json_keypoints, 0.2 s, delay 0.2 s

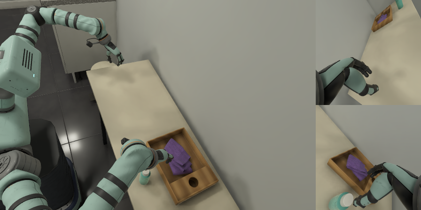R 563 -345 968, 0 0 -100, 100 5 0, 69, tips 13 -1 104, 18 80 105, 3 80 105. L 588 268 923, 1 -1 -100, -75 66 -1, 32, tips 12 -17 104, 18 -61 105, 3 -62 105. Base. Camera 352 -586 1690, 35 52 -78, 91 -40 14
{"right": {"points": [562.4, -344.7, 1088.2, 518.2, -347.4, 968.2, 607.0, -342.6, 968.3], "thumb": [12.6, -1.2, 104.4], "index": [17.7, 80.4, 104.8], "middle": [3.2, 80.2, 105.0]}, "left": {"points": [587.2, 269.2, 1042.7, 568.5, 285.7, 922.4, 607.2, 251.2, 922.9], "thumb": [12.5, -17.1, 104.4], "index": [18.0, -61.5, 104.9], "middle": [3.5, -61.7, 105.3]}, "base": [0.0, 0.0, 0.000]}

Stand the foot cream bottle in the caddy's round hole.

{"right": {"points": [529.8, -356.3, 1077.5, 484.0, -359.0, 957.9, 573.3, -354.2, 957.0], "index": [17.8, 81.2, 104.6], "middle": [3.2, 80.6, 105.0]}, "left": {"points": [587.6, 269.4, 1042.3, 568.9, 285.9, 922.0, 607.6, 251.4, 922.5], "thumb": [12.5, -16.9, 104.2], "middle": [3.1, -61.9, 105.2]}}
